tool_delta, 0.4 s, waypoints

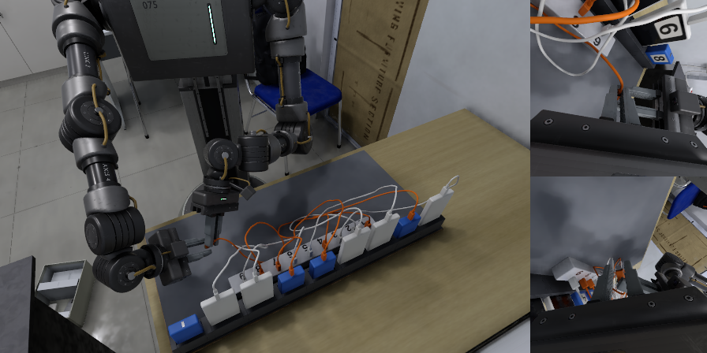R -181 680 396, 60 59 54, -39 -38 84, 20. L -158 663 405, -15 74 -65, -60 -60 -54, 7. Base. Camera 1529, -3 74 67, 100 5 0

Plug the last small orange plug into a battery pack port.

R508512467505504497500 L509513489502502503493 B500500500
